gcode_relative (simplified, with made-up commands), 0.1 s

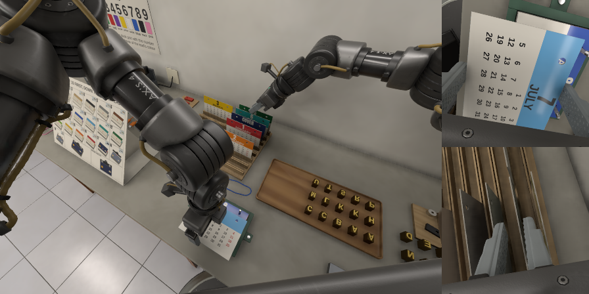R 676 -197 147, 37 44 -82, 77 -64 0, 20. L 294 6 88, 0 0 -100, 81 -59 0, 104. Base. Head -6 50. Camera 127 -9 584, 64 -7 -76, -11 -99 0

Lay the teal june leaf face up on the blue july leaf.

T1 G91 G1 X0.9 Y-0.7 Z-8.2 A0.5 B0.4 C0.0 S20.0
T2 G91 G1 X9.3 Y-4.1 Z-2.2 A0.0 B0.0 C0.0 S98.1
